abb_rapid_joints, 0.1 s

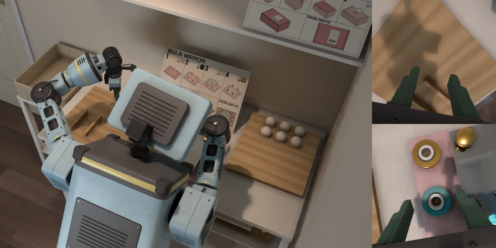R joints 136 -7 -97 94 -104 87 -78, 479 116 76, 43 -2 -90, -2 -100 1, 63. L joints 136 56 -81 97 98 -107 -18, 525 337 173, 1 0 -100, -87 -49 -1, 43. Torso joints 287. Base. Camera -596 -493 1470, 62 27 -74, 42 -91 2
T_ROB_R: MoveAbsJ [136.2,-6.5,-96.8,93.6,-103.9,87.0,-77.6], vmax, fine, tool0;
T_ROB_R: g_MoveTo 63.3;
T_ROB_L: MoveAbsJ [135.8,56.3,-81.3,97.1,98.4,-106.9,-17.8], vmax, fine, tool0;
T_ROB_L: g_MoveTo 42.6;
Set_torso [286.7];
Set_base [0.0,0.0,0.0];

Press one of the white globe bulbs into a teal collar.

T_ROB_R: MoveAbsJ [138.4,-6.2,-94.4,93.0,-101.5,88.9,-79.1], vmax, fine, tool0;
Set_base [0.0,0.1,0.0];
